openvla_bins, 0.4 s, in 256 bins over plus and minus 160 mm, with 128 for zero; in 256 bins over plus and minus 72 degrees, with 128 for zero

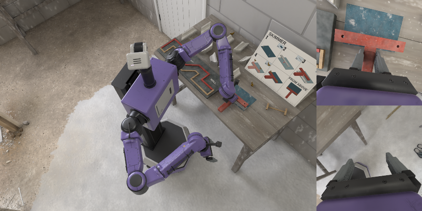R 300 255 1292, 56 37 74, 8 87 -50, 94. L 475 -37 1515, 39 25 89, 62 64 -45, 33. Base. Camera 2266, -14 -48 -87

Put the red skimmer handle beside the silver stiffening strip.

128 128 128 128 128 128 255 130 136 142 128 128 128 63 128 128 128
